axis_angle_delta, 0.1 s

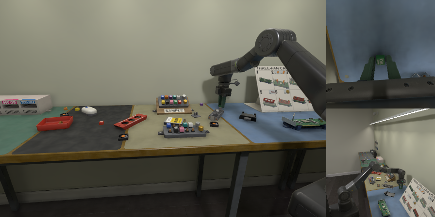R 757 -111 16, 0 0 -100, -98 17 0, 24. Base. Camera -33 616 323, 88 -35 -31, -37 -93 1

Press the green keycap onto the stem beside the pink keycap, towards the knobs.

position: 0.0 0.0 0.0; rotation: -0.15 -0.98 -0.13 0.1; gripper: 1.2
